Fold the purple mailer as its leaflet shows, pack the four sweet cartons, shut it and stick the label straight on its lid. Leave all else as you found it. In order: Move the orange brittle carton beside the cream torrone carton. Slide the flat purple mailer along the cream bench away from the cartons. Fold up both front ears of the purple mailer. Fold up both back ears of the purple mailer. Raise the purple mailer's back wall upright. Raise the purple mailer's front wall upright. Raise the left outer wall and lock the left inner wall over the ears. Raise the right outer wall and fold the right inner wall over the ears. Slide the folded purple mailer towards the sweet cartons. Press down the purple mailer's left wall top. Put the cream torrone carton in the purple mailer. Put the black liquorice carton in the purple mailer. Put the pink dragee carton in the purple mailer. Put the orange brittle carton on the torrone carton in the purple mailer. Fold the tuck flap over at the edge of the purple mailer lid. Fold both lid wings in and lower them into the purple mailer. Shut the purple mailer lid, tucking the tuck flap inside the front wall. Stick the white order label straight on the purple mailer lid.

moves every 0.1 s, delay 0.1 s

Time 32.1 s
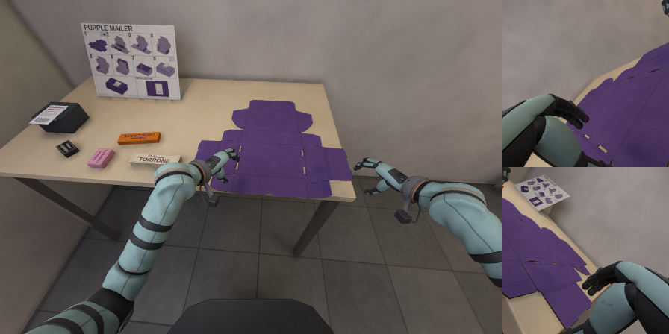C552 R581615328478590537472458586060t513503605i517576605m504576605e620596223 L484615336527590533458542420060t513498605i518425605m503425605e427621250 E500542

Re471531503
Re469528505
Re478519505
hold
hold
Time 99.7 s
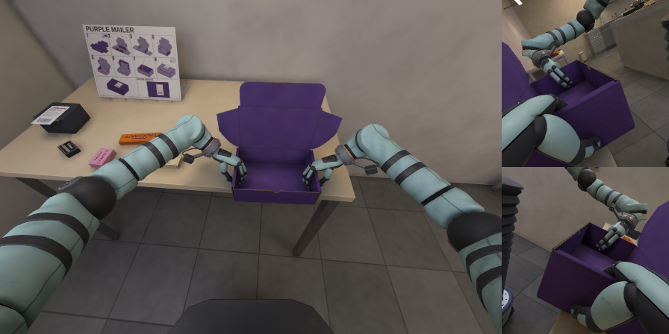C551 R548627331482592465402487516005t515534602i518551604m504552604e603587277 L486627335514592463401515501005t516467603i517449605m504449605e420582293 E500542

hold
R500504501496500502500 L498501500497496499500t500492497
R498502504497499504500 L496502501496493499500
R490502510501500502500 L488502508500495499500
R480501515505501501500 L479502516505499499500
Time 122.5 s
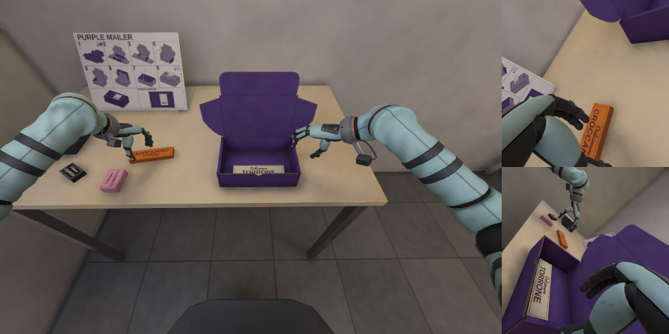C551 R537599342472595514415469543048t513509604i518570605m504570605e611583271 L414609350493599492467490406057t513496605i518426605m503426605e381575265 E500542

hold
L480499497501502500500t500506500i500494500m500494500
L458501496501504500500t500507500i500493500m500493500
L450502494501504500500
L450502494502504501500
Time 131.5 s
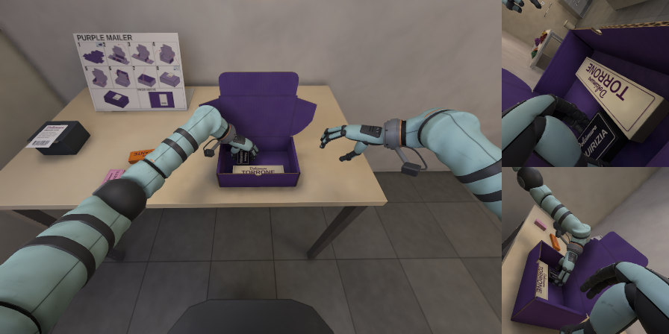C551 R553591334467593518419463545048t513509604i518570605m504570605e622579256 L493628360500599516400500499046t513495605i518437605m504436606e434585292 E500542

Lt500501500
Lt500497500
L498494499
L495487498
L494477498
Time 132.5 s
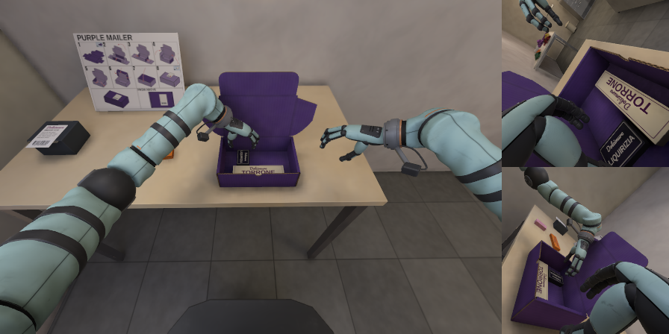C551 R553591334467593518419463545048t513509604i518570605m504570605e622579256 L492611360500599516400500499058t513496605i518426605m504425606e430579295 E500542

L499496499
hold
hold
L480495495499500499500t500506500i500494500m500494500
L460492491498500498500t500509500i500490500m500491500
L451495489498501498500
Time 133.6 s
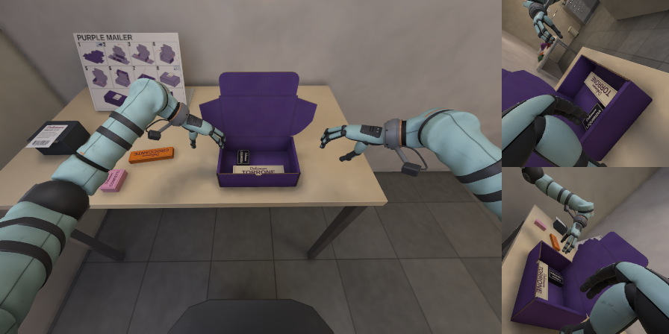C551 R553591334467593518419463545048t513509604i518570605m504570605e622579256 L462607354503599512400503499077t513505605i518416605m504416606e407580287 E500542

L451504488499501500500
L452503488
L453503488
L452503488
L452502488e483499484
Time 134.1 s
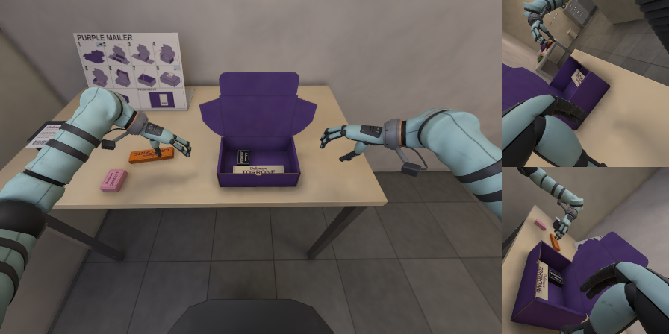C551 R553591334467593518419463545048t513509604i518570605m504570605e622579256 L436610347504599511400504500077t513505605i518416605m504416606e393580276 E500542

L453501488501499501500e485499485
L453501488
L453501488501500502500
L453502488502500502500
L453502488502500502500
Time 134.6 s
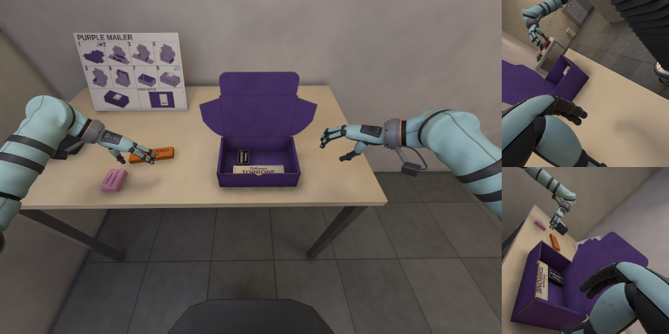C551 R553591334467593518419463545048t513509604i518570605m504570605e623579256 L409612341503599513400503499077t513505605i518416605m504416606e383578267 E500542

L455507488502500502500
L460511490502500502500
L476507494
L492501497
hold
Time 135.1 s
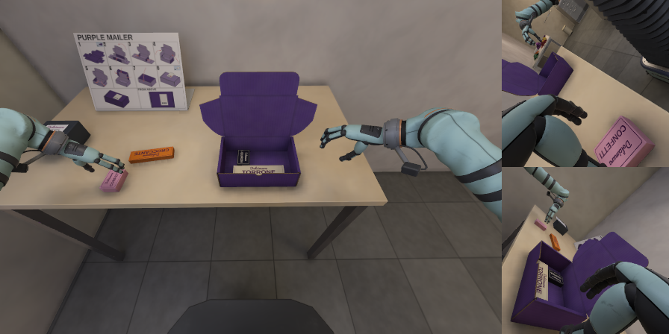C551 R553591334468593518419463545048t513509604i518570605m504570605e623579257 L388616336501599516400501499077t513505605i518416605m504416606e379577261 E500542

hold
hold
hold
L502499499
hold
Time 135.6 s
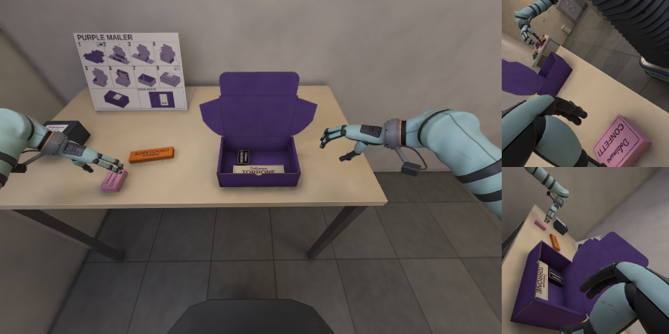C551 R553591334468593518419463545048t513509604i518570605m504570605e623579257 L387616336500599516400500499077t513505605i518416605m504416606e379577261 E500542

hold
hold
L500508498t500495500i500505500m500504500
L499517497
L499520498m500504500
L500518499t499497500i500504500m500505500
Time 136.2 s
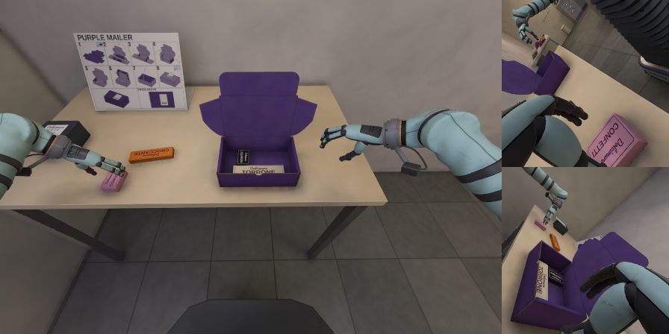C551 R553591334468593518419463545048t513509604i518570605m504570605e623579257 L388620336500599516400500499070t513502605i518420606m504419606e380579261 E500542

L501516499t499496500i500504500
L500514498i500504500m500505500
L500508498t500496500i500504500m500505500
L501502499t500496500i500504500m500505500
Li500504500m500505500
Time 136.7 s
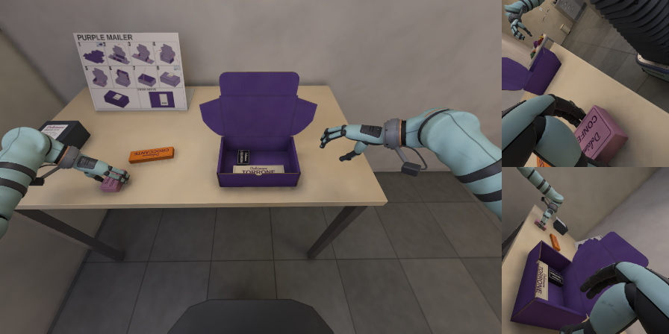C551 R553591334468593518419463545048t513509604i518570605m504570605e623579256 L387629335500599516400500499059t512497605i518425605m504425606e382583261 E500542

Lt500496500i500504500m500505500
Lt500496500i500504500m500505500
Li500504500m500505500
Lt500496500i500505500m500502500
Lt500501500i500505500m500500499
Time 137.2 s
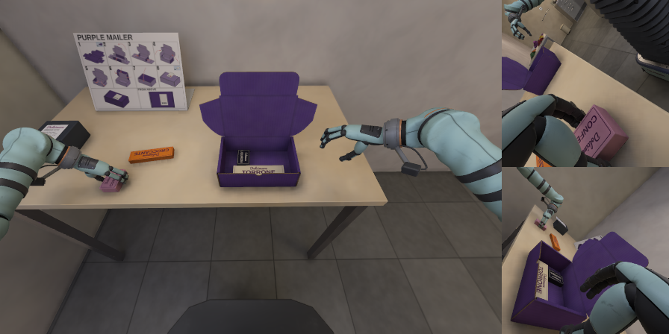C551 R553591334468593518419463546048t513509604i518570605m504570605e623579257 L388629336500599516400500499048t513493605i518431606m504432606e382583261 E500542

Li500501500m500501500
Lt500495500i500502500m500503500
Lt501489499i500504499m500504499
Lt501487499i499506499m500504499
hold
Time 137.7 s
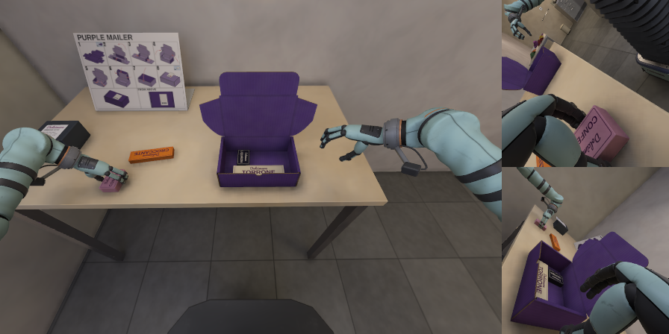C551 R553591334468593518419463545048t513509604i518570605m504570605e623579257 L387629336500599516400500499046t513492605i518433606m504433606e382583261 E500542

Lt500489499i500507499m500506499
L501492499
L502481499
L512473501
L529473504499500499500
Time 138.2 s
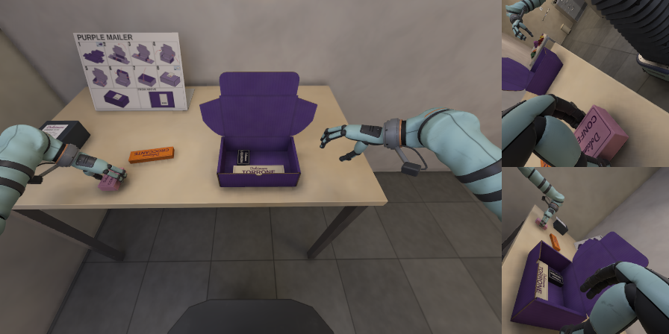C551 R553591334468593518419463546048t513509604i518570605m504570605e623579256 L388626336500599516400500499045t513492605i518434605m504434605e381581261 E500542

L542477506498500498500
L549481508498500498500
L550484508
L551486508499501498500
L551487508499501498500
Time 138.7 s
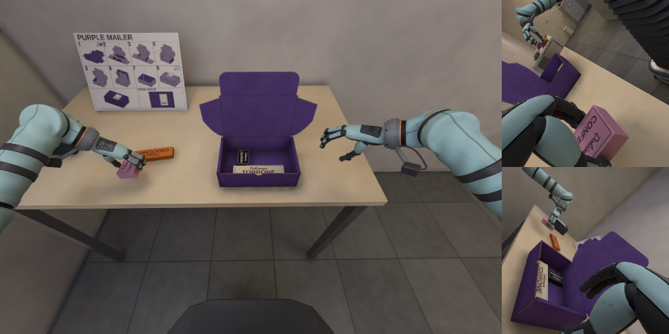C551 R553591334468593518419463546048t513509604i518570605m504570605e623579256 L410615340501599514400502499045t513492604i518434605m504434605e383580265 E500542

L550487508499500498500
L551488508
L551489508
L551489507
L551489507500500499500e528503523
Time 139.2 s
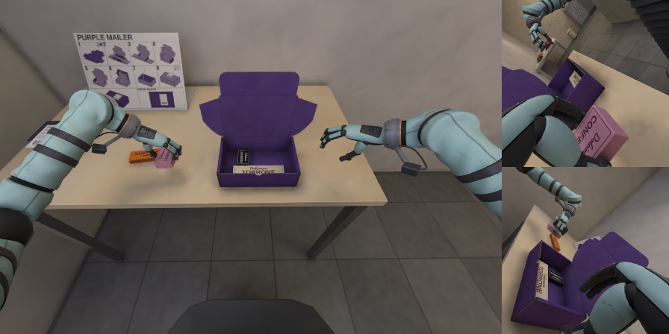C551 R553591334468593518419463546048t513509604i518570605m504570605e622579256 L438609345503599512400504500045t513492604i518434605m504434605e392581275 E500542

L550490508
L550490508
L551491508
L551492508501500500500
L550493508
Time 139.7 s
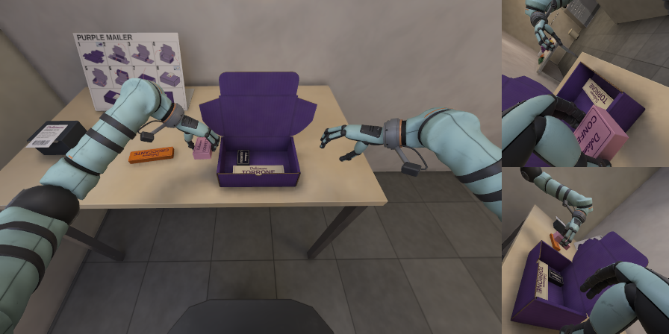C551 R553591334468593518419463546048t513509604i518570605m504570605e622579256 L466604350504599511400504500045t513492604i518434605m504434605e407580287 E500542

L550493508502500501500
L551494508
L551496509502500501500
L551498509
L550501509502499501500
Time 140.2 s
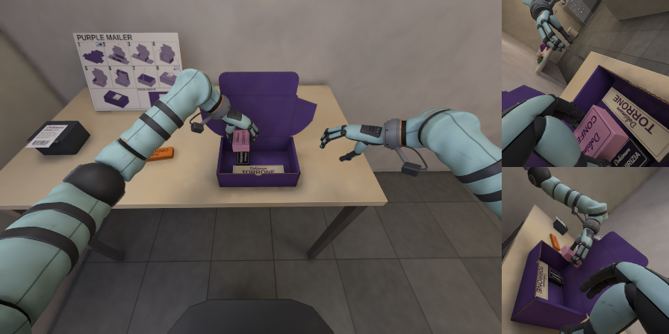C551 R553591334468593518419463546048t513509604i518570605m504570605e622579256 L495602356502599513400502500045t513492604i518434605m504434605e428576296 E500542

L546507508503499501500
L539516507
L527525504502500500500
L511532501
L500535500501499500500
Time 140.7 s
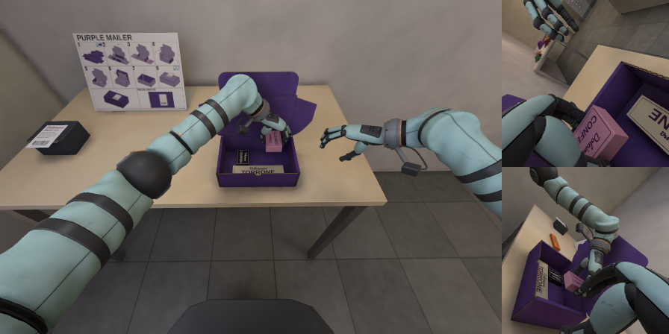C551 R553591333467593518419463546048t513509604i518570605m504570605e622579256 L518609360500599515400500499045t513492604i518434605m504434605e451572298 E500542

L497535499
L498531498
L498521498
L498511498
hold
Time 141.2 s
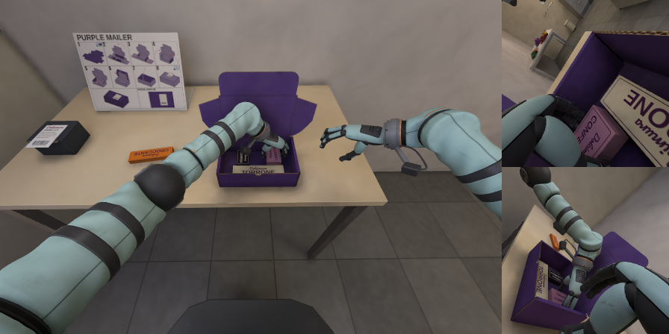C551 R553591333467593518419463545048t513509604i518570605m504570605e622579256 L519627361500599516400500499045t513492604i518434605m504434605e456577295 E500542

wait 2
L499498498
Lt500490499i499505499m500504499
Lt500496500i500502500m500502500
Lt500501500i500499500m500499500
Lt500501500
Lt500502500i500498500m500498500
Lt500502500i500497500m500497500
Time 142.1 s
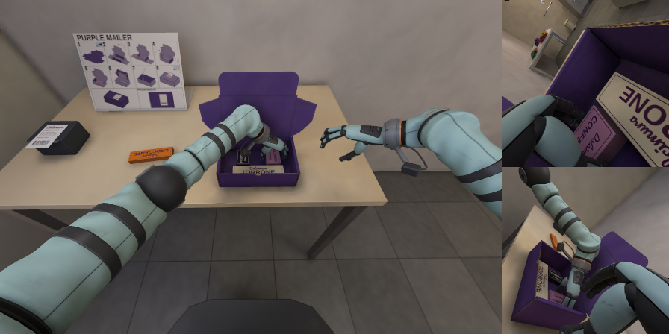C551 R553591334467593518419463545048t513509604i518570605m504570605e622579256 L518628361500599516400500499048t513493604i518433605m504433605e456577295 E500542

Lt500505500i500494500m500494500
Lt500506500i500491500m500491500
Lt500503500i500493500
Lt500501500
L499497498
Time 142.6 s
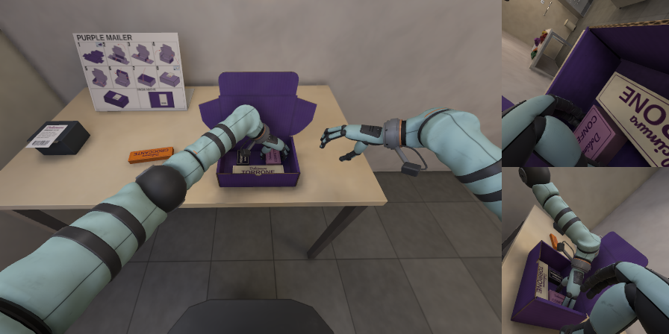C551 R553591334467593518419463545048t513509604i518570605m504570605e622579256 L518628361500599516400500499062t513499605i518424605m504425605e456577295 E500542

L498489498
L497480498
L497471498m500499500
L498465498
L499462498
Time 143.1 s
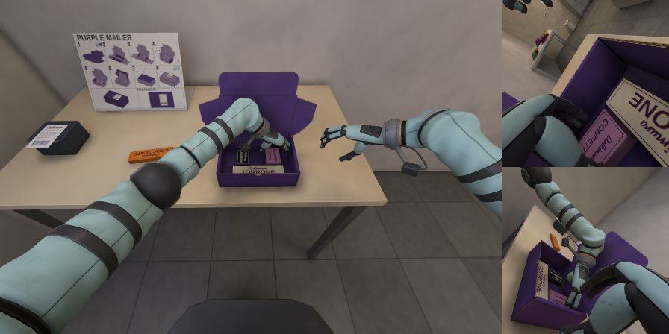C551 R553591333467593518419463545048t513509604i518570605m504570605e622579256 L518621361500599516400500499063t512499604i518423605m504423605e453576296 E500542

L499463498
L498476499
hold
L499498498
hold
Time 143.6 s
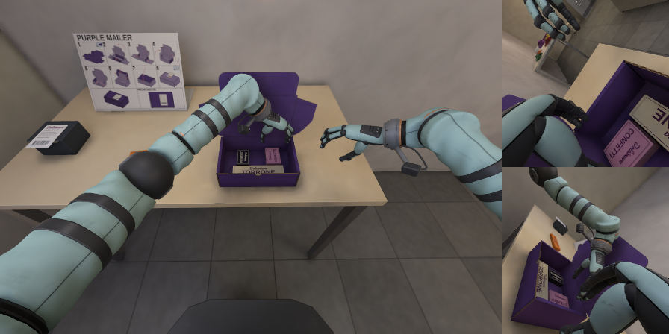C551 R553591334467593518419463545048t513509604i518570605m504570605e622579256 L518607361500599516400500498063t512499604i518423605m504423605e451571298 E500542

hold
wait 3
L497498498
hold
hold
hold
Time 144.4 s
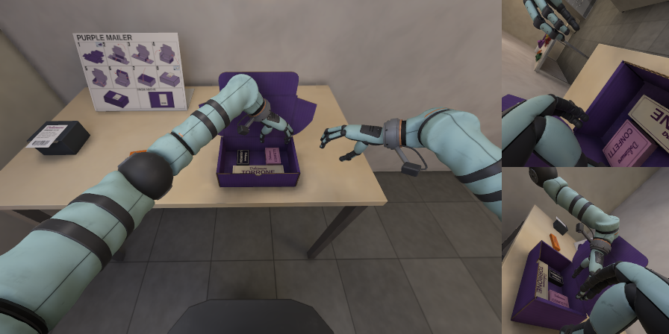C551 R553591333467593518419463545048t513509604i518570605m504570605e622579256 L517607360500599516400500498063t512499604i518423605m504423605e451572298 E500542

L486491495500492499500t500504500i500495500m500496500
L472484490501484498500
L461487487501482498500
L455493486500482497500
L451498488500481497500
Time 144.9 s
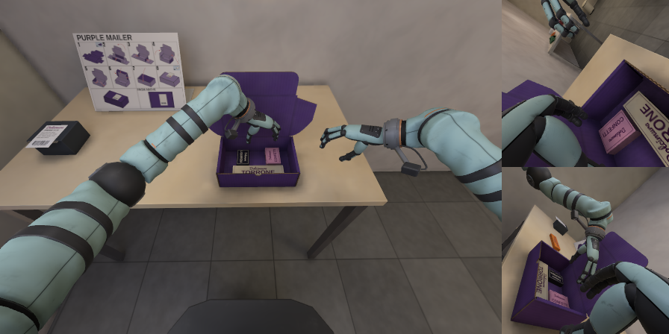C551 R553591333467593518419463545048t513509604i518570605m504570605e622579256 L505603357498598517403502476071t512502604i518418605m504419605e435577296 E500542

L449501490500481498500
L448502492499481498500
L448502494499481497500
L449503496499481497500
L449504498499481498500
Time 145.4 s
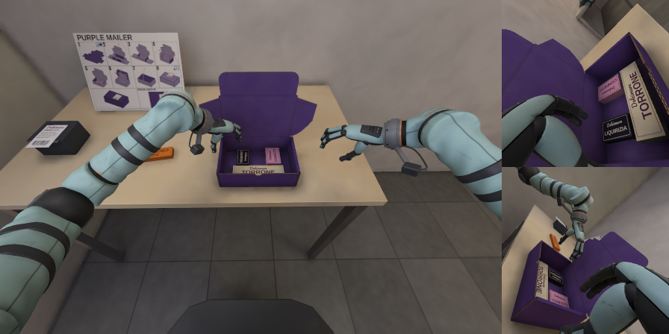C551 R553591334467593518419462545048t513509604i518570605m504570605e622579256 L477604352498599516418508443071t512503604i518418605m504419605e410584286 E500542

L450504500499482498500
L452504501498482498500
L453504503498481498500
L454503505498481499500
L456503506498481499500
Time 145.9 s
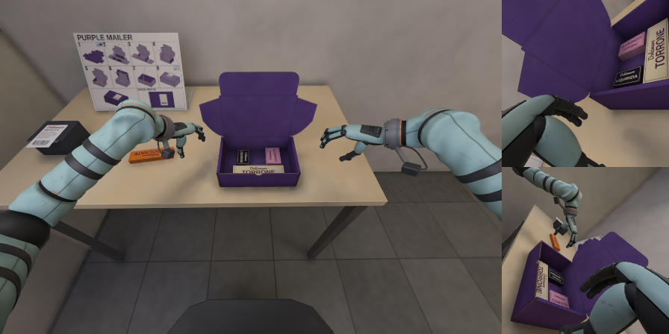C551 R553591334467593518419463545048t513509604i518570605m504570605e622579256 L451607353497599513444509418071t512503604i518418605m504419605e394585275 E500542

L457504508498481499500
L459504509498482498500
L460503510498482499500
L462503511498481499500
L463503511498481499500e502500502
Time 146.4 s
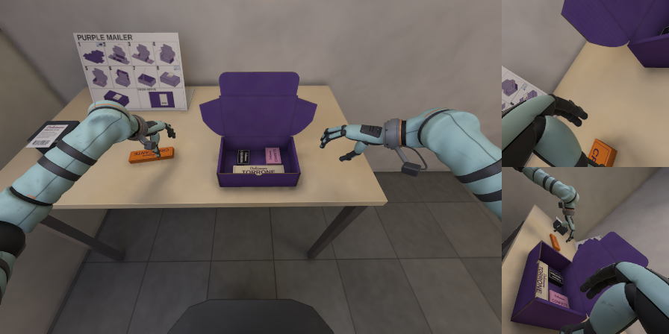C551 R553591334467593518419463545048t513509604i518570605m504570605e622579256 L427610358496600507476506403071t512503604i518418605m504419605e388583270 E500542

L466504511497481499500
L470506511497481500500
L476509510498481500500
L482511509498483500500
L491507504499490500500
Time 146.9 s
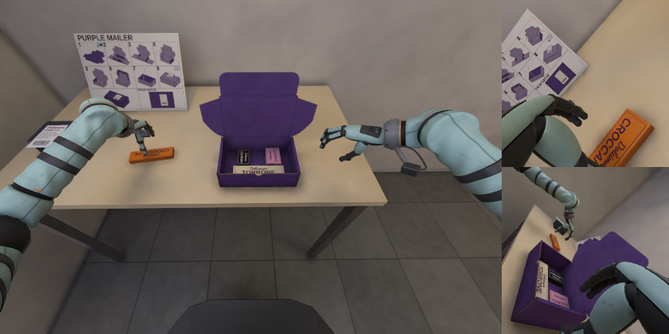C551 R553591334468593518419463546048t513509604i518570605m504570605e622579256 L411615364497600500513501401071t512503604i518418605m504419605e389583271 E500542

L498501500
hold
hold
hold
hold
L501499500
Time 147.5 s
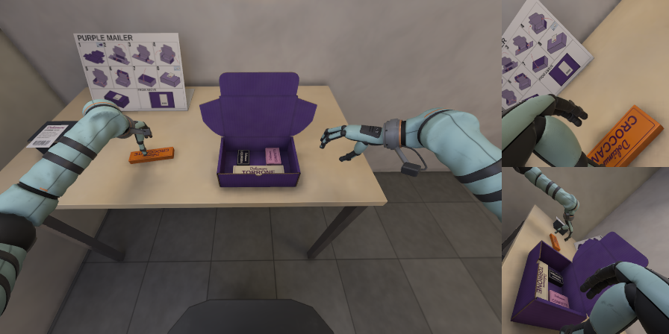C551 R553591334468593518419463545048t513509604i518570605m504570605e622579256 L409616365497600500518500402071t512503604i518418605m504419605e391583272 E500542

hold
hold
hold
L499508499t500495500i500506500m500505500
L497518499
L497520498t500495500i500506500
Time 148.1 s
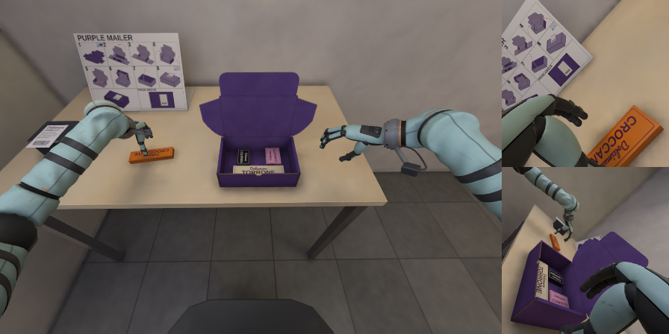C551 R553591334467593518419463545048t513509604i518570605m504570605e622579256 L409618365497600500518500402070t512502605i518419605m504420605e391584272 E500542

L498518498t500495500i500506500m500505500
L499516499t500495500i500506500m500505500
L500515499t500495500i500506500m500505500
L500509499t500496500i500506500m500505500
Lt500496500i500505500m500505500
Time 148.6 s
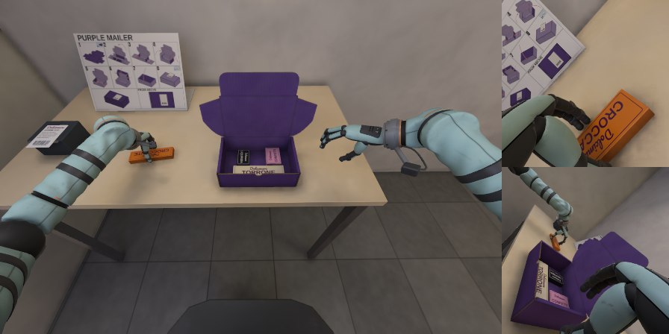C551 R553591334468593518419463545048t513509604i518570605m504570605e622579256 L409629365497600500518500402053t513494605i518429605m504428605e393588271 E500542

Lt500496500i500505500m500505500
Lt500496500i500505500m500505500
Lt500496500i500505500m500505500
Lt500501500i500499500m500505500
Lt500499500i499500500m500501500
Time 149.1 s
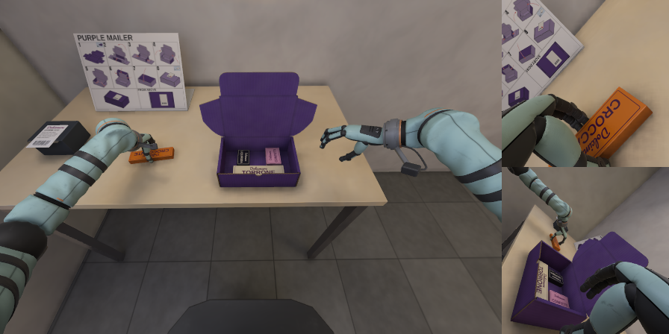C551 R553591334468593518419463545048t513509604i518570605m504570605e622579256 L409629365497600500518500402042t513490605i518435605m504435606e393588271 E500542

Lt500495500i500503500
Lt501489499i500506499m500502499
Lt501487499i500508499m500503499
Lm500504499
Lt501488499i499508499m500505499
hold
L501492499
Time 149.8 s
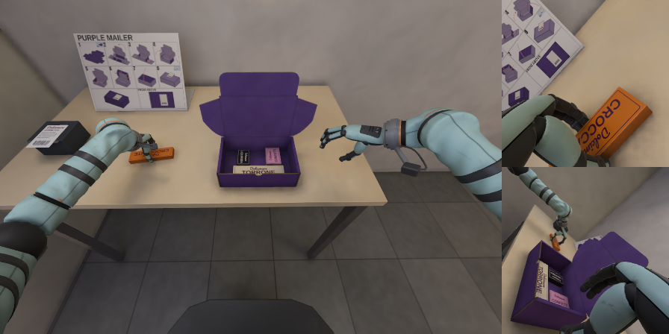C551 R553591334467593518419463545048t513509604i518570605m504570605e622579256 L409629365497600500518500402040t513489605i518436605m504436605e393588271 E500542

L502480498
L510471495
L525469491501501498500
L537471489502502497500
L542475488
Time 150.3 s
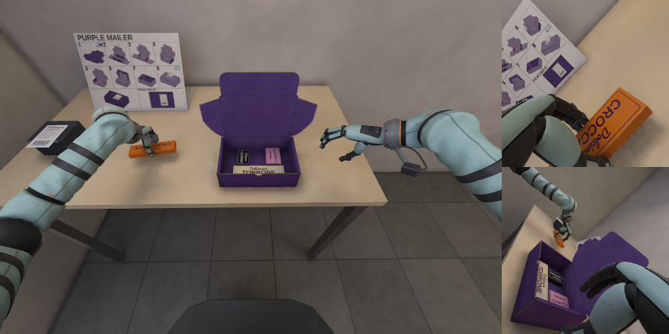C551 R553591334468593518419463545048t513509604i518570605m504570605e623579256 L416618363499600501517501401040t513489605i517436605m504436605e392586271 E500542

L545479487501501498500
L547482487501502497500
L548485488501502497500
L548486489501502498500t500488498i500508499
L548488489501502499500
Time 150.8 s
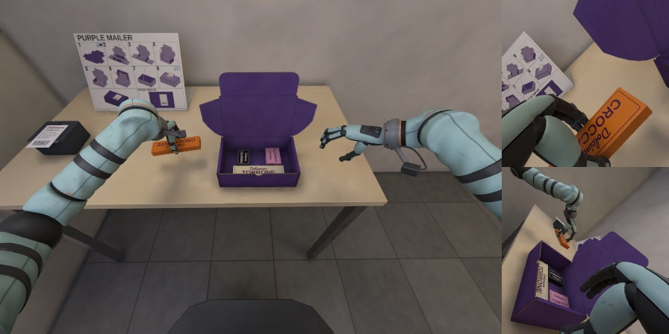C551 R553591334468593518419463546048t513509604i518570605m504570605e622579256 L442608357503600504514503401040t513489605i517436605m504436605e398587276 E500542

L548489489500502499500
L548490489500503499500
L548491489
L549492489500502500500
L549494489499503501500
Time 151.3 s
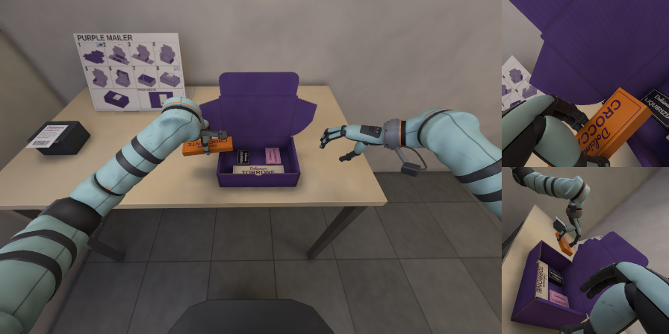C551 R553591334468593518419463546048t513509604i518570605m504570605e622579256 L469604352504600504511504401040t513489604i517437605m504436605e412589284 E500542

L549495490499503501500
L549496490499503502500
L549499489499504503500
L548503489498504503500e538493509
L538512491498503502500e529496505
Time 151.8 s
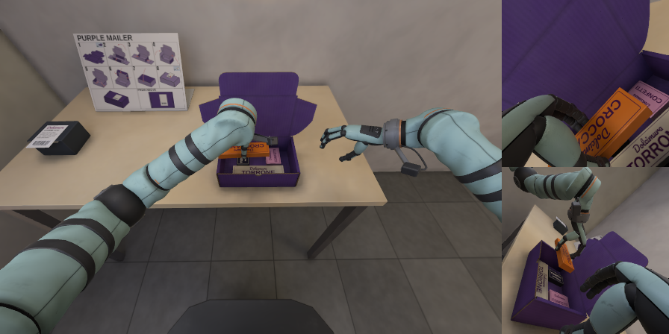C551 R553591334467593518419463546048t513509604i518570605m504570605e622579256 L496603347499600502504502400040t513489604i517437605m504436605e433588291 E500542

L522525494499502501500e514504498
L509533497500502500500
L501534498
L498528498
L498518499
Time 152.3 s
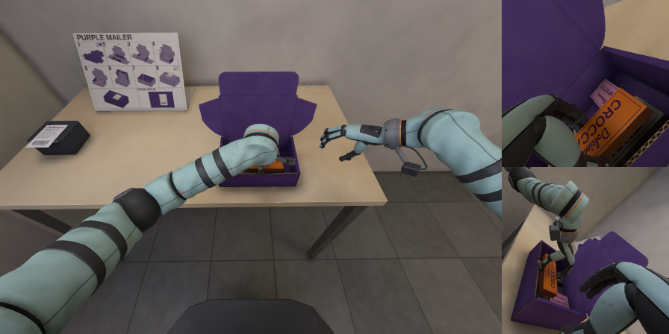C551 R553591334467593518419463546048t513509604i518570605m504570605e622579256 L505619345497600500501500400040t513489604i517437606m504436605e441590290 E500542

L499509499
L499502499
hold
hold
R499498499
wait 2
L498498499
hold
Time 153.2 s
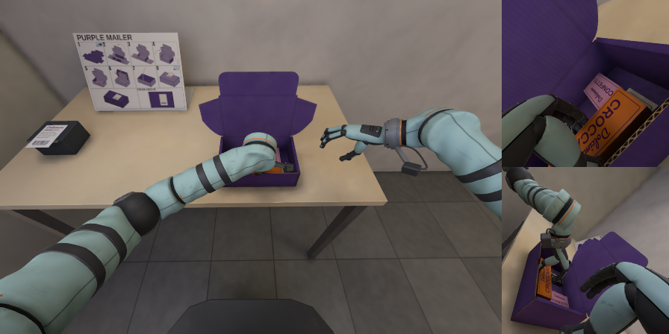C551 R553591334467593518419463545048t513509604i518570605m504570605e622579256 L505623345497600500501500400040t513489604i518437605m504436605e440592289 E500542

hold
hold
Rt500505500i500494500m500495500 Lt500494500i500504500m500502500
Ri500490500m500490500 Lt501500500i500501500m500501500
Rt500505500i500495500m500495500 Lt500501500i500499500m500499500
Rt500504500i500495500m500495500 L499499499t500501500i500498500m500498500
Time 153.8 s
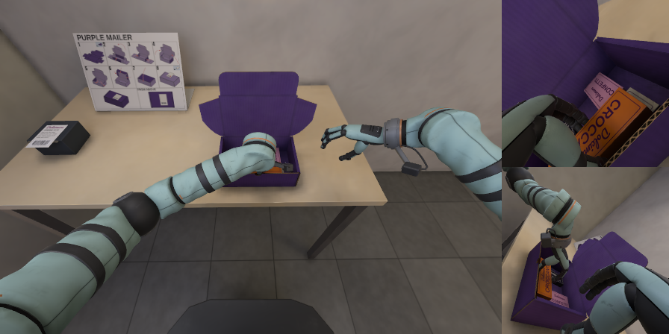C551 R553591334467593518419463545041t513512604i518565605m504565605e622579256 L505623345497600500501500400041t513490605i518436606m504436606e439592289 E500542

Rt500504500i500497500m500497500 Lt500502500i500497500m500497500
Rt500504500 Lt500502500i500497500m500497500
Rt500504500 Lt500508500i500491500m500491500
Ri500497500m500499500 Lt500505500
Rt500501500i500500499 Lt500503500
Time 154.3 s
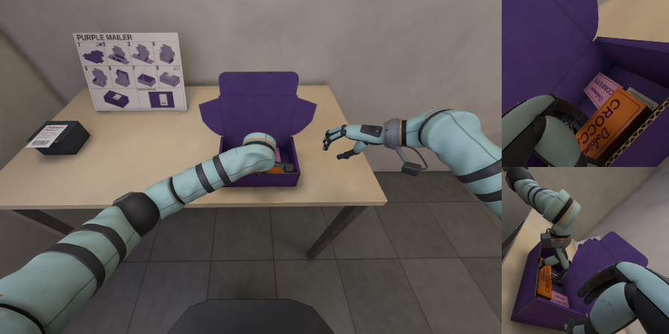C551 R553591334467593518419463546029t513518604i518559605m504560605e622579256 L505623345497600500501500400054t513495605i518429606m503429606e439592289 E500542

Rt499501500i500501500
L499492498t500499500
L499480497
L499469497
L499461498e505486509
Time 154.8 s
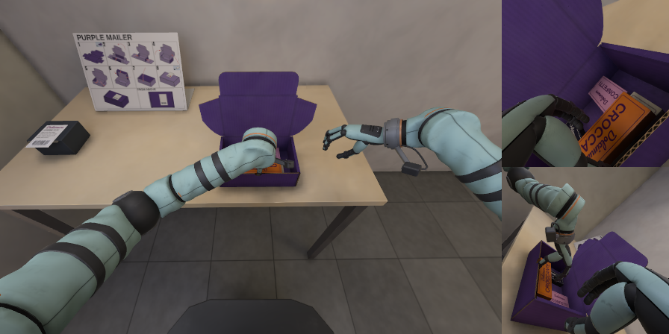C551 R553591334467593518419463545028t512519604i518560605m504559605e622579256 L505618344497600500501500400058t512496605i518425606m503425606e440591289 E500542

L499467499
L499483499
hold
hold
hold
hold
